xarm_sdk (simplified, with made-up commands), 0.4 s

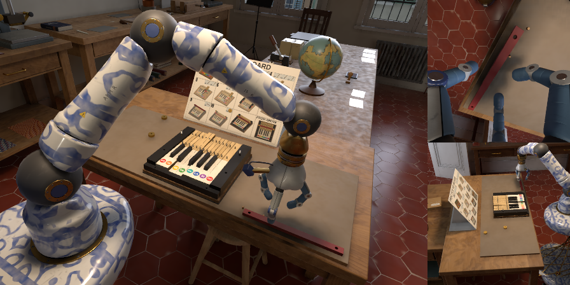R 355 -393 77, 0 2 -100, 100 0 0, 55, tips 0 -45 146, 27 15 133, -27 16 134. Base. Camera -169 -461 585, 75 37 -55, 47 -88 5
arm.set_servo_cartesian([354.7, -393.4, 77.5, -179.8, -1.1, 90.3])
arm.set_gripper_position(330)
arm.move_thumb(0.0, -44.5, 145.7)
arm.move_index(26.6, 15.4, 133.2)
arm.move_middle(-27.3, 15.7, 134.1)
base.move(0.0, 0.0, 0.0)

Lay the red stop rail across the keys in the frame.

arm.set_servo_cartesian([356.4, -398.2, 66.2, -180.1, -0.5, 90.3])
arm.set_gripper_position(222)
arm.move_thumb(0.0, -27.1, 133.4)
arm.move_index(22.5, 12.8, 132.3)
arm.move_middle(-23.6, 13.9, 132.3)
base.move(0.0, -0.1, 0.0)
